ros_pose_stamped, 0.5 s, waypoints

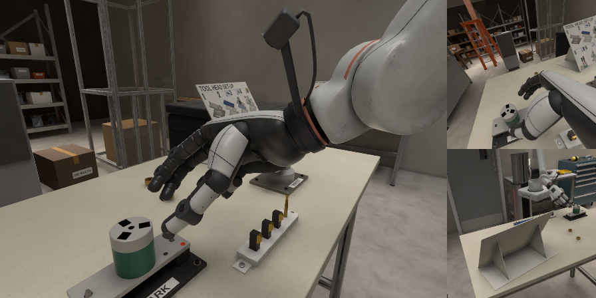R 598 -154 128, 54 49 -68, 68 -74 0, 80, tips 21 16 177, 34 117 178, 9 117 178, -14 57 94, -30 56 84. Base. Camera 417 89 296, 36 -88 -30, -93 -38 0
pose: {position: {x: 0.5976, y: -0.1541, z: 0.1277}, orientation: {x: -0.855, y: -0.332, z: -0.371, w: 0.144}}
gripper: {position: 0.0799}
thumb: {thumb_x: 0.0212, thumb_y: 0.0159, thumb_z: 0.1770}
index: {index_x: 0.0336, index_y: 0.1170, index_z: 0.1781}
middle: {middle_x: 0.0088, middle_y: 0.1172, middle_z: 0.1779}
ring: {ring_x: -0.0140, ring_y: 0.0572, ring_z: 0.0936}
little: {little_x: -0.0301, little_y: 0.0557, little_z: 0.0845}
base: {forward: 0.0000, left: 0.0000, turn_left: 0.000}

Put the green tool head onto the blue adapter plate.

pose: {position: {x: 0.6267, y: -0.1249, z: 0.0857}, orientation: {x: -0.855, y: -0.332, z: -0.371, w: 0.144}}
gripper: {position: 0.0670}
thumb: {thumb_x: 0.0214, thumb_y: 0.0216, thumb_z: 0.1770}
index: {index_x: 0.0336, index_y: 0.1108, index_z: 0.1781}
middle: {middle_x: 0.0088, middle_y: 0.1110, middle_z: 0.1779}
ring: {ring_x: -0.0141, ring_y: 0.0579, ring_z: 0.0936}
little: {little_x: -0.0304, little_y: 0.0558, little_z: 0.0845}
base: {forward: -0.0001, left: -0.0001, turn_left: 0.000}
